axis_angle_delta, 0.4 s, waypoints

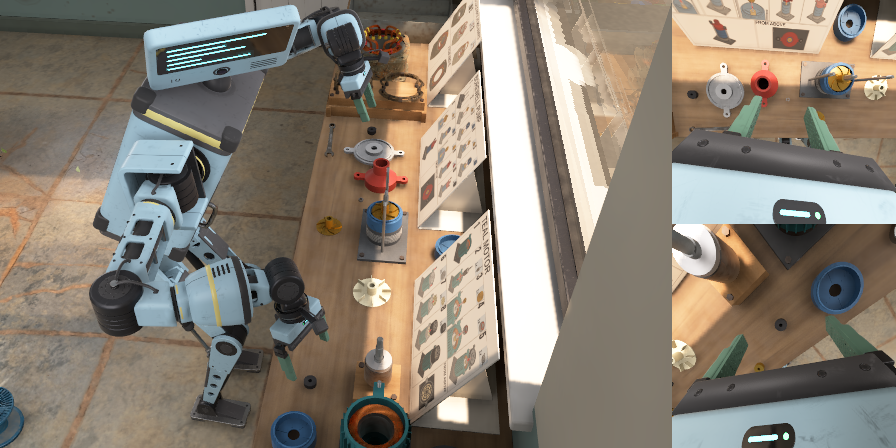R 399 -505 142, 21 -9 -97, -44 -90 -1, 110. L 450 195 291, 34 -5 -94, -15 -99 0, 60. Base. Camera 581 -1389 1360, -10 72 -68, 99 13 0

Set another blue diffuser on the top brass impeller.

right position: -1.8 -11.9 -6.3; rotation: 0.07 0.16 -0.98 13.4
left position: 0.0 0.0 0.0
base: 0.0 0.0 0.0
